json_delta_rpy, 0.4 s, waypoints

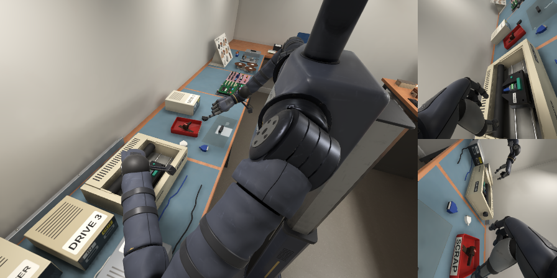R 385 -448 149, 64 0 -77, 25 94 21, 66, tips 15 -9 124, 15 102 125, 6 43 74, -10 41 66, -21 39 59. L 499 116 193, 34 -2 -94, -48 85 -19, 31, tips 15 -15 125, 15 -79 126, 6 -43 75, -10 -40 66, -22 -39 60. Base. Camera 130 491 764, 21 -74 -63, -93 -35 10

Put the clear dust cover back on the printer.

{"right": {"position": {"x": -35.7, "y": -70.0, "z": -62.1}, "rotation": {"roll": -11.2, "pitch": 0.7, "yaw": 12.3}, "thumb": {"thumb_x": 0.1, "thumb_y": 0.1, "thumb_z": 0.1}, "index": {"index_x": 0.0, "index_y": 0.2, "index_z": 0.0}, "middle": {"middle_x": 0.0, "middle_y": -0.2, "middle_z": -0.7}, "ring": {"ring_x": -0.1, "ring_y": -0.3, "ring_z": -0.1}, "little": {"little_x": 0.0, "little_y": 0.1, "little_z": -0.4}}, "left": {"position": {"x": -8.2, "y": 96.4, "z": -2.0}, "rotation": {"roll": -15.5, "pitch": -5.3, "yaw": 27.0}, "thumb": {"thumb_x": 0.1, "thumb_y": -0.8, "thumb_z": -0.8}, "index": {"index_x": 0.0, "index_y": 0.1, "index_z": 0.0}, "middle": {"middle_x": 0.0, "middle_y": 0.0, "middle_z": -0.8}, "ring": {"ring_x": -0.1, "ring_y": 0.0, "ring_z": -0.1}, "little": {"little_x": 0.2, "little_y": 0.1, "little_z": 0.0}}}
